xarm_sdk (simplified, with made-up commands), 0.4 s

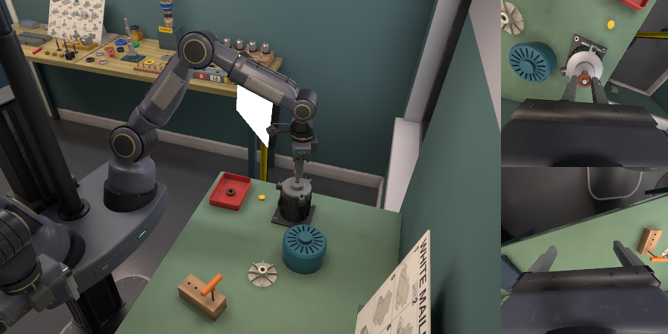R 317 -289 1082, 0 0 -100, 0 100 0, 110. L 495 426 1013, 1 -1 -100, -47 88 -1, 27. Camera 841 -414 1751, -41 66 -63, 85 52 0
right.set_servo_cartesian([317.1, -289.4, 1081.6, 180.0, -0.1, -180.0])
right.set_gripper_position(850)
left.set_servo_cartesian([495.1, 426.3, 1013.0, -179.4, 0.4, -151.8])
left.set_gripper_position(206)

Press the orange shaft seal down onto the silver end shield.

right.set_servo_cartesian([317.6, -289.2, 1081.7, 180.0, -0.1, -180.0])
left.set_servo_cartesian([494.3, 425.3, 976.6, -179.4, 0.1, -151.8])
left.set_gripper_position(0)
